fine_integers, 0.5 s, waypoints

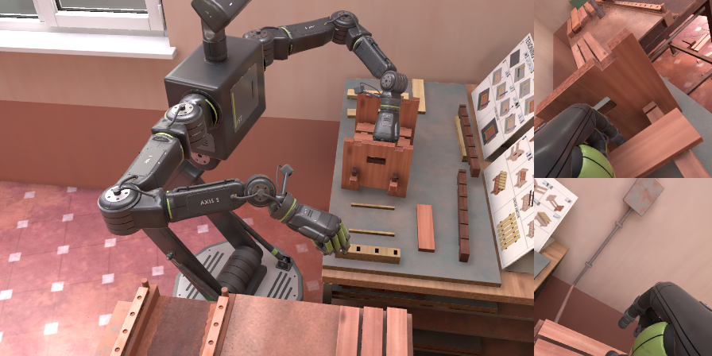R 492 -368 1041, 34 2 -94, 94 6 34, 17, tips 15 25 125, 15 69 126, 7 44 75, -10 40 66, -22 39 59. L 453 189 894, -1 0 -100, -14 99 1, 25, tips 14 -19 124, 14 -73 125, 7 -45 62, -10 -43 56, -22 -42 51. Base. Camera 730 -1173 1972, -33 68 -65, 91 41 -4
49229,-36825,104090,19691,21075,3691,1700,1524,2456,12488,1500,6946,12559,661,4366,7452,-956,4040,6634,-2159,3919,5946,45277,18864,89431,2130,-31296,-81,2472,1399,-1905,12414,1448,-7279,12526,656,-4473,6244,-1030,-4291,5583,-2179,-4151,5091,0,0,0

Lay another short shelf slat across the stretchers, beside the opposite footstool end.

49217,-36815,104099,19698,21080,3695,1677,1541,2475,12486,1444,6957,12550,656,4376,7473,-960,4015,6605,-2145,3919,5950,45271,18797,88838,2132,-31306,-80,2693,1401,-1658,12407,1473,-7489,12530,658,-4479,6243,-1066,-4239,5633,-2103,-4066,5157,-10,9,0
